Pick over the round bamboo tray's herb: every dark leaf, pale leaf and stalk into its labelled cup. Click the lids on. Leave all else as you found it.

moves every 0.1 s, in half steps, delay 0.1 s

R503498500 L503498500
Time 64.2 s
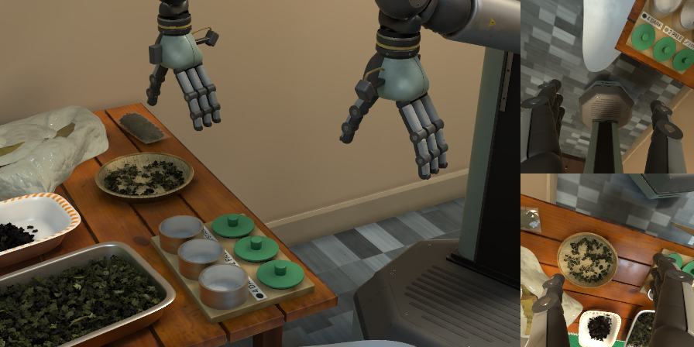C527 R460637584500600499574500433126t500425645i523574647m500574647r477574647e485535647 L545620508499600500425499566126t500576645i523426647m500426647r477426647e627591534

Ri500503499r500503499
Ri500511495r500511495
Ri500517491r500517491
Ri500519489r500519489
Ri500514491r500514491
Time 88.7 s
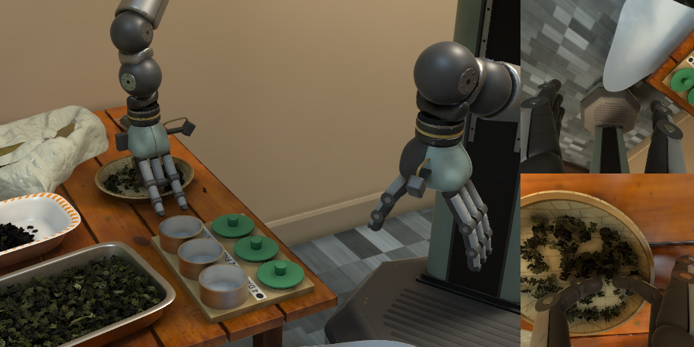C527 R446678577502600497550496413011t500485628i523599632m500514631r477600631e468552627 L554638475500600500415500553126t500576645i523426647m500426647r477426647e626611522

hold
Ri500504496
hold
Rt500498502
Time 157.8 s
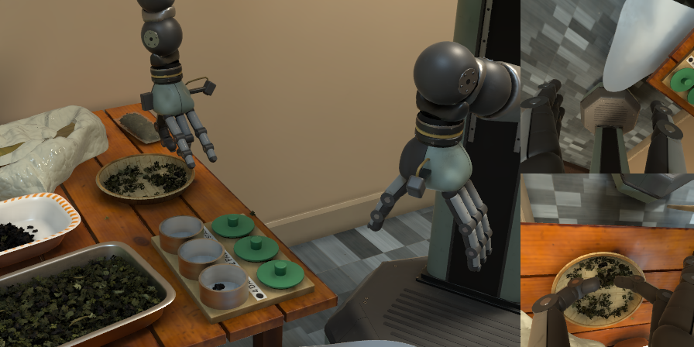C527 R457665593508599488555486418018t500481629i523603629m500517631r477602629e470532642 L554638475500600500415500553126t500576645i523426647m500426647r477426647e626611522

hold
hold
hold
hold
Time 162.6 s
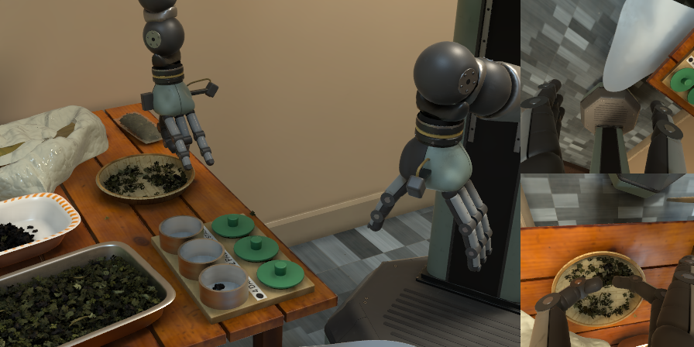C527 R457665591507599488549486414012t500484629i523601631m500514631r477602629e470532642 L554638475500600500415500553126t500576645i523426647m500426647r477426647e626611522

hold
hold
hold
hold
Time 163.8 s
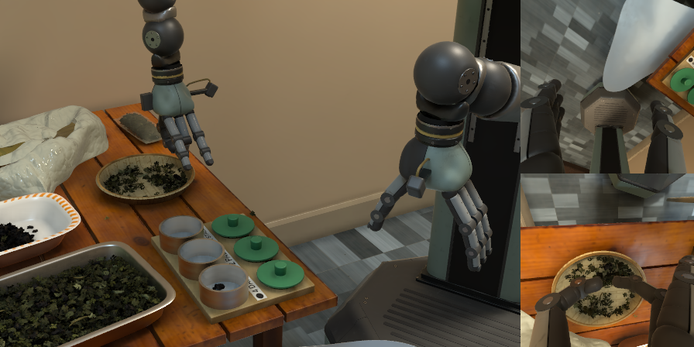C527 R457665591507599488549486414012t500484629i523601631m500514631r477602629e470532642 L554638475500600500415500553126t500576645i523426647m500426647r477426647e626611522

R494544491500520500500
R497538494499512501500
R501526499499506501500
R504514499
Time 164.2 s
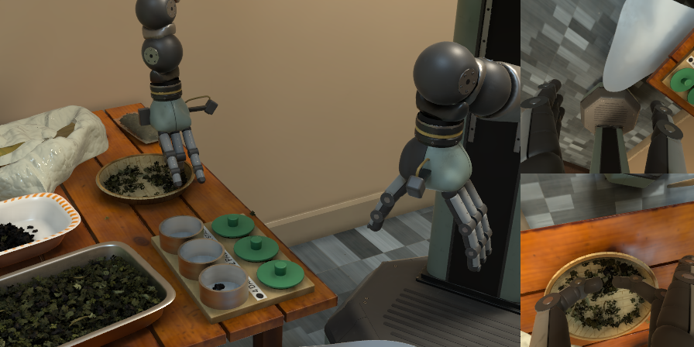C527 R456673590505599487537486408012t500484629i523601631m500514631r477602629e470539640 L554638475500600500415500553126t500576645i523426647m500426647r477426647e626611522

R506506497
R509506497
R507506499
R506506500
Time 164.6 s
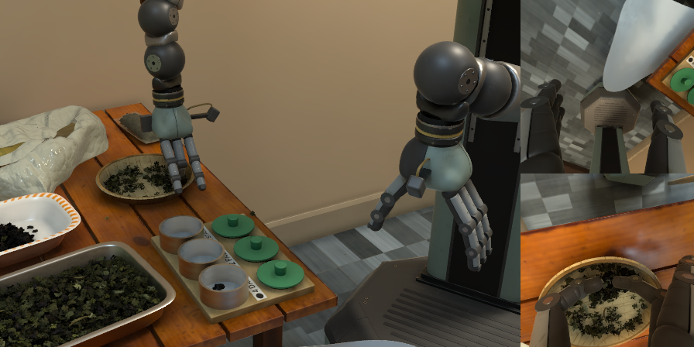C527 R457676589505599487536486408012t500484629i523601631m500514631r477602629e470542639 L554638475500600500415500553126t500576645i523426647m500426647r477426647e626611522

R506504500
R504504499
R504502499
Rt500499501
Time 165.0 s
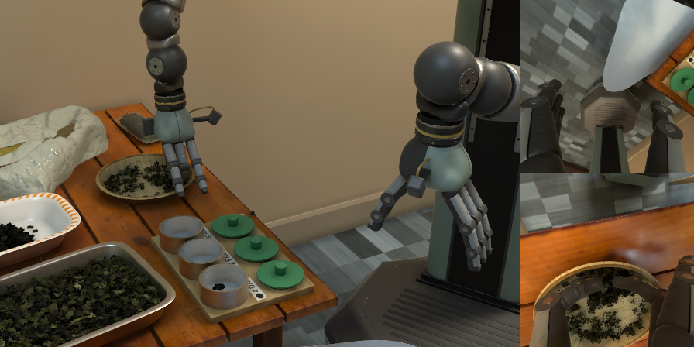C527 R457677589505599487536486408012t500485628i523601631m500515631r477602629e470543639 L554637475500600500415500553126t500576645i523426647m500426647r477426647e626611522

hold
hold
R503496500t500498501
R504494501
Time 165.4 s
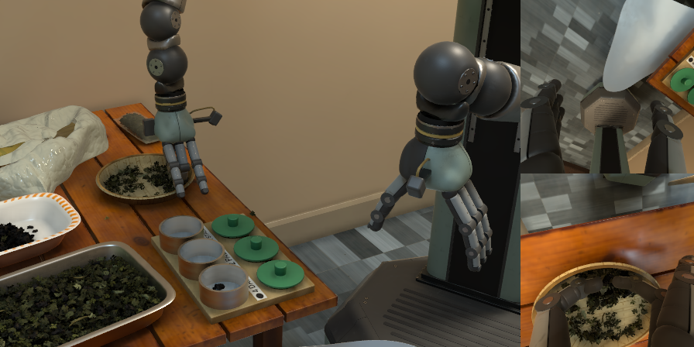C527 R457677589505599487536486408012t500485628i523601631m500515631r477602629e470543639 L554638475500600500415500553126t500576645i523426647m500426647r477426647e626611522

R506498500t500498502
R506502500
hold
hold
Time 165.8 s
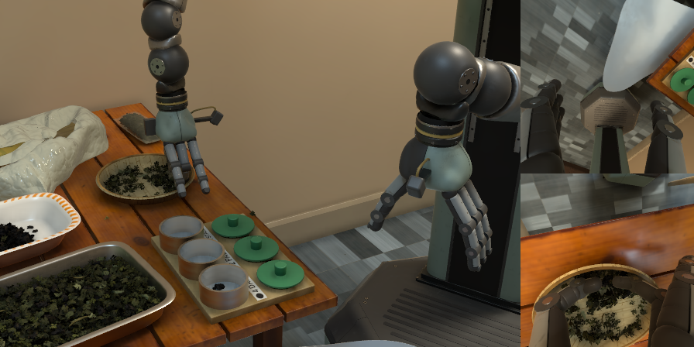C527 R458677589505599487536486408014t500483629i523601631m500515631r477602629e470543639 L554638475500600500415500553126t500576645i523426647m500426647r477426647e626611522

R503502500t500501500i500502498m500499500
Rt500505500m500495500
R503502500
Rt500502500m500498500
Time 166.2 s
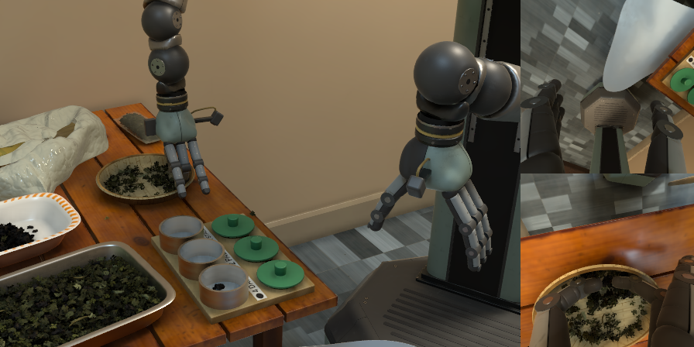C527 R458677589505599487536486408011t500485629i523600631m500513631r477602629e470543639 L554637475500600500415500553126t500576645i523426647m500426647r477426647e626611522

R503502500t500501499i500502498m500496498r500500501
Rt500502498i500498501m500493496r500497503
Ri500496504r500494505
Ri500495504m500494497r500494505
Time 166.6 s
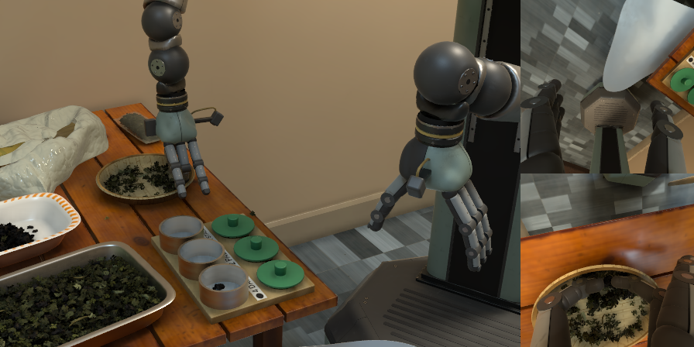C527 R458678589505599487536486408009t500486628i523599632m500513631r477603629e470543639 L554638475500600500415500553126t500576645i523426647m500426647r477426647e626611522

Rt500502500i500496503r500494505
R501496499r500494505
R501492499i500496503r500493505
R501486501m500496498r500493505
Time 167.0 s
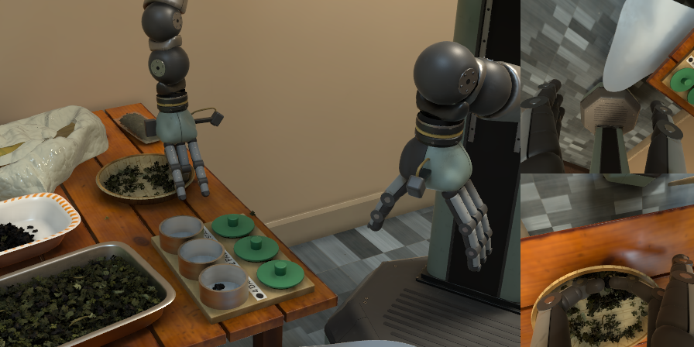C527 R458678589505599487536486408005t500487628i523594637m500510630r477595635e470543639 L554637475500600500415500553126t500576645i523426647m500426647r477426647e626611522

R501474501t500502499r500494504
R501464501i500499500r500494504
R501448499t500503499r500496502
R501438499
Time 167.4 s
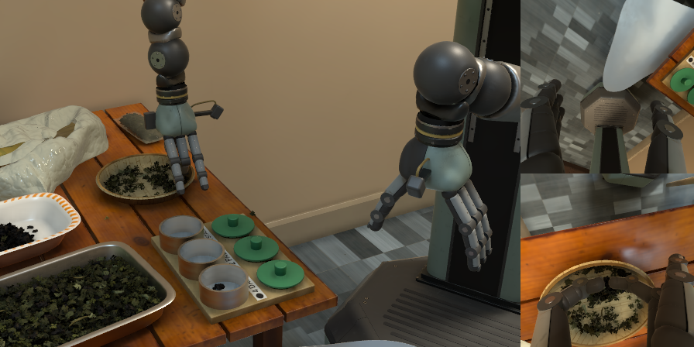C527 R458673589505599487536486408005t500487628i523590639m500510630r477588640e470539640 L554637475500600500415500553126t500576645i523426647m500426647r477426647e626611522

R501456501i500496502m500496498r500498501
R503484503i500494504r500497501
hold
R500498500i500495503
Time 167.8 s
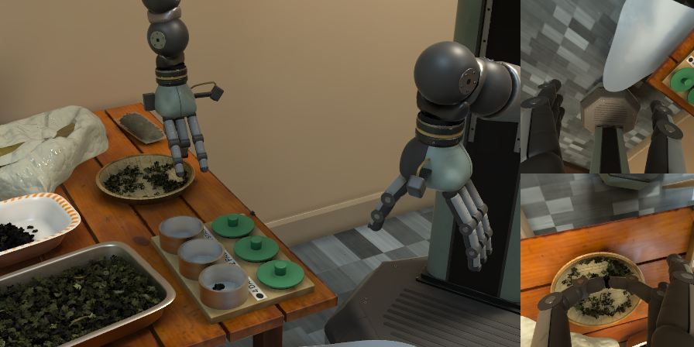C527 R458665589505599487536486408005t500487629i523587640m500510630r477585642e470532642 L554637475500600500415500553126t500576645i523426647m500426647r477426647e626611522

Ri500498501
hold
R501498499
hold
R500498500
hold
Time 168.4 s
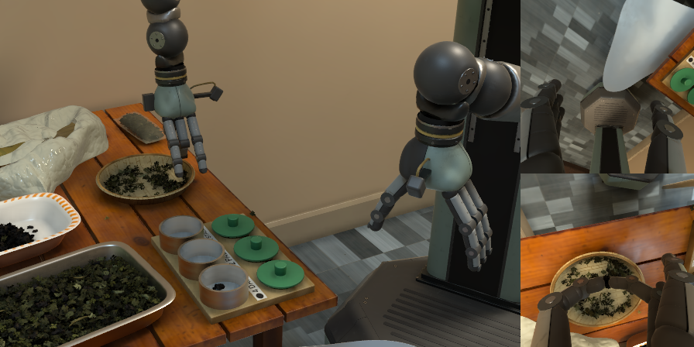C527 R458665589505599487536486408005t500487629i523584643m500510630r477582643e470533642 L554638475500600500415500553126t500576645i523426647m500426647r477426647e626611522

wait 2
R510494465
R521490427
R529488399
R534488383500498500500e485558450
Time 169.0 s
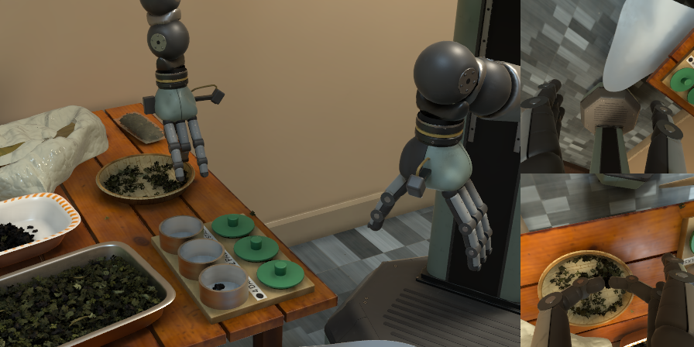C527 R460664581505599486536485408005t500487629i523584643m500510630r477582643e470536640 L554637475500600500415500553126t500576645i523426647m500426647r477426647e626611522

R535488376
R534490372
R537496377500500500500
R537498375
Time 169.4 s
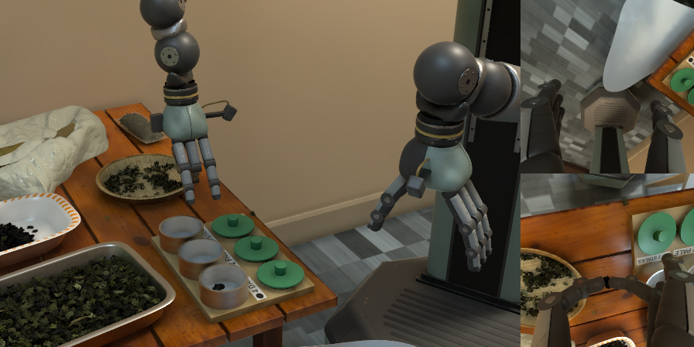C527 R467662555506599487537485408005t500487629i523584643m500510630r477582643e467549628 L554638475500600500415500553126t500576645i523426647m500426647r477426647e626611522

R534500377
R533500376
R535500373499498501500
R535502376
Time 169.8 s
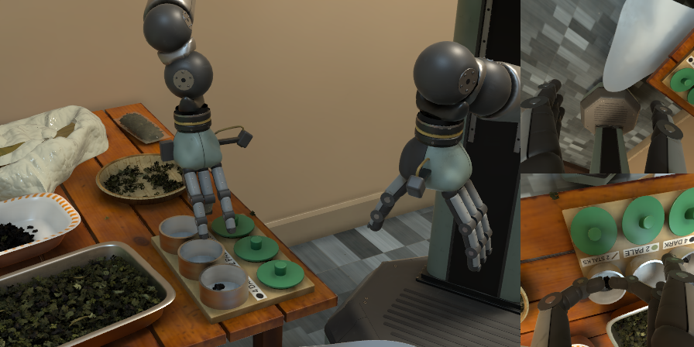C527 R474662528506599486537485408005t500487629i523584643m500510630r477582643e467563606 L554637475500600500415500553126t500576645i523426647m500426647r477426647e626611522

R535506376
R534510383
R529512401497500500500
R522512425
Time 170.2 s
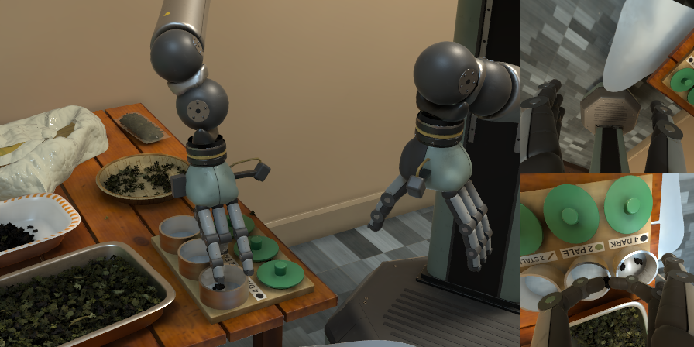C527 R482663501506599486538485409005t500487629i523584643m500510630r477582643e473570581 L554638475500600500415500553126t500576645i523426647m500426647r477426647e626611522

R513506459
hold
R500498500
hold
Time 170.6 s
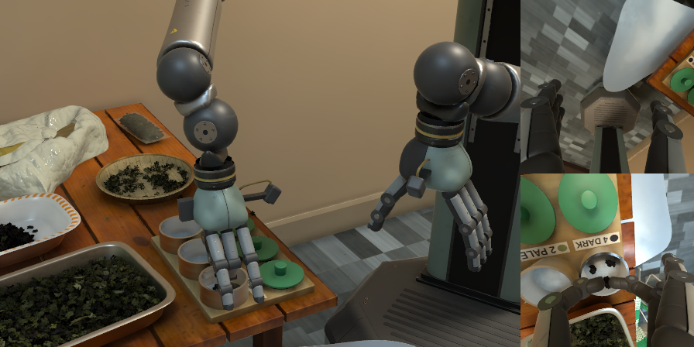C527 R485665490506599485538484409005t500487629i523584643m500510630r477582643e477572572 L554638475500600500415500553126t500576645i523426647m500426647r477426647e626611522

R501498501
hold
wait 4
Rt500502499m500498499
Rt500501500m500499500
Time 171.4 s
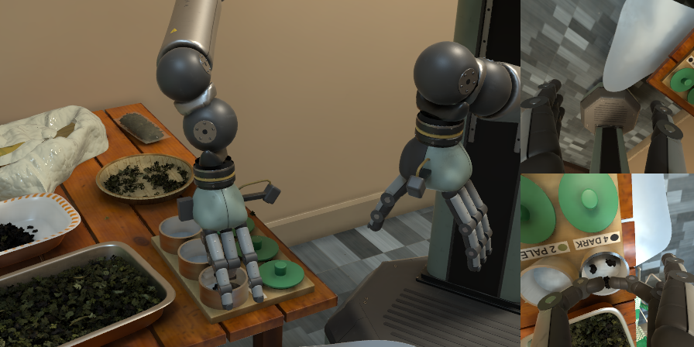C527 R484665491506599485538484409005t500487629i523584643m500510630r477582643e477572572 L554638475500600500415500553126t500576645i523426647m500426647r477426647e626611522

Rt500499500m500501500
hold
Rt500498500m500502500
R501498507t500496500i500507496m500504500r500508496
